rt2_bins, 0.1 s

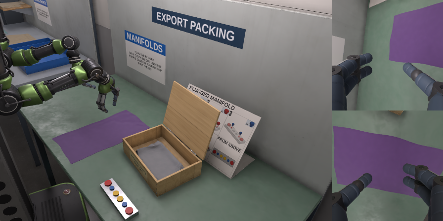R 455 -141 199, 0 0 -100, -87 -49 0, 50, tips 0 -34 145, 12 33 147, -12 33 146. L 453 59 247, 64 -26 -73, -77 -22 -60, 50, tips 0 34 146, 12 -33 147, -12 -33 146. Base. Camera 208 -1238 871, 38 75 -54, 89 -45 1

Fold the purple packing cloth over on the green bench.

0 127 125 121 128 128 124 154 128 128 128 128 128 128 128 128 128 124 124 117 133 139 133 154 128 128 128 128 128 128 128 128 128 128 128 128
